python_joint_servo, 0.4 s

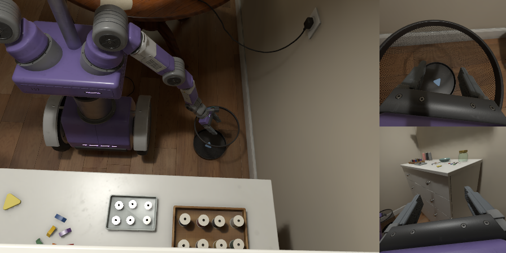R joints 72 25 2 120 60 87 13, 306 -354 875, 68 73 -7, 73 -68 8, 94. L joints 96 112 -1 33 147 32 14, 27 647 280, 21 67 -72, 95 -31 -1, 73. Torso joints 81. Camera 714 386 1639, -45 7 -89, -2 100 9
right.servo_j([1.253, 0.437, 0.031, 2.098, 1.042, 1.524, 0.228])
right.gripper.move(0.094)
left.servo_j([1.667, 1.950, -0.013, 0.580, 2.558, 0.556, 0.246])
left.gripper.move(0.073)
torso.move(0.081)

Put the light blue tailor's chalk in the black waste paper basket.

left.servo_j([1.679, 1.734, -0.005, 0.995, 2.673, 0.729, 0.082])
left.gripper.move(0.094)
